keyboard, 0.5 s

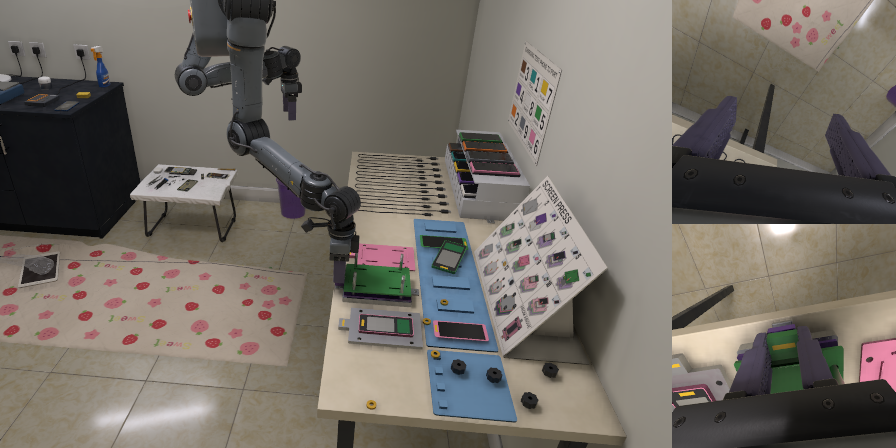R 36 785 1054, 0 100 0, 8 0 100, 29. L -158 634 1876, 0 100 0, -27 0 96, 94. Base. Camera 828, 2 52 86, 100 -3 0

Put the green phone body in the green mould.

R> r5 z15
